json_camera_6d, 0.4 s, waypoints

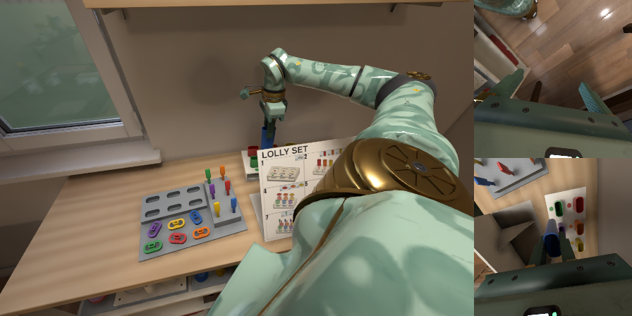R 107 -90 651, 1 73 68, -16 -67 73, 24. L -470 639 217, 0 74 68, -58 55 -60, 110. Base. Head -54 43. Camera 1415, 0 -73 -68
{"right": {"position": [0.107, -0.090, 0.651], "rotation": [-0.987, 0.111, -0.113, -0.159, -0.670, 0.725], "gripper": 0.024}, "left": {"position": [-0.470, 0.639, 0.217], "rotation": [0.812, 0.396, -0.430, -0.584, 0.550, -0.597], "gripper": 0.110}, "base": [0.000, 0.000, 0.000], "head": [-0.946, 0.746]}

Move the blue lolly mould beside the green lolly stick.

{"right": {"position": [-0.033, -0.079, 0.605], "rotation": [-0.974, 0.151, -0.168, -0.226, -0.657, 0.719], "gripper": 0.000}, "left": {"position": [-0.470, 0.639, 0.217], "rotation": [0.812, 0.396, -0.429, -0.584, 0.551, -0.596], "gripper": 0.110}, "base": [0.000, 0.000, 0.001], "head": [-0.945, 0.746]}
